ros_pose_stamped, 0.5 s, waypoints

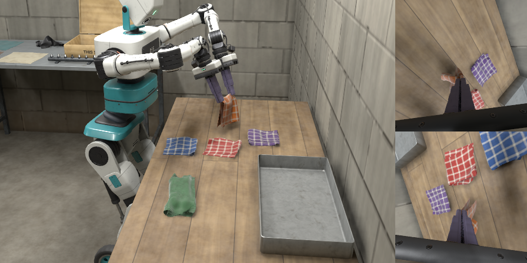R 465 -18 159, 41 -3 -91, -87 27 -41, 3. L 494 83 158, 35 -23 -91, 87 -27 41, 2. Base. Camera 914 -1910 876, -25 88 -41, 96 28 0
right_pose: {position: {x: 0.4655, y: -0.0180, z: 0.1589}, orientation: {x: -0.587, y: 0.781, z: -0.141, w: 0.159}}
right_gripper: {position: 0.0026}
left_pose: {position: {x: 0.4944, y: 0.0834, z: 0.1584}, orientation: {x: 0.793, y: 0.570, z: 0.077, w: 0.202}}
left_gripper: {position: 0.0020}
base: {forward: 0.0000, left: 0.0000, turn_left: 0.000}

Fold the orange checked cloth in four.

right_pose: {position: {x: 0.4955, y: -0.0333, z: 0.1502}, orientation: {x: -0.689, y: 0.666, z: -0.183, w: 0.221}}
right_gripper: {position: 0.0000}
left_pose: {position: {x: 0.4910, y: 0.0766, z: 0.1492}, orientation: {x: 0.685, y: 0.666, z: 0.150, w: 0.254}}
left_gripper: {position: 0.0000}
base: {forward: 0.0001, left: 0.0000, turn_left: 0.000}
